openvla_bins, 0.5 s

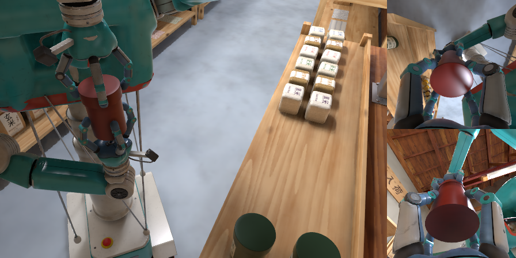R -175 -27 573, 2 -74 -68, -63 -53 56, 60, tips 0 -39 123, 40 0 123, 0 34 122, -33 0 122. L -170 -75 529, -2 74 68, -94 21 -27, 69, tips 0 42 123, 42 0 123, 0 -40 122, -41 0 123. Camera 599, 3 -73 -68

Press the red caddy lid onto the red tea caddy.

128 128 128 128 128 128 127 128 105 136 160 128 140 128 158 141 99 128 141 128 129 129 128 128 128 109 128 128 128 128 128 128 128 128 128 128 128 128
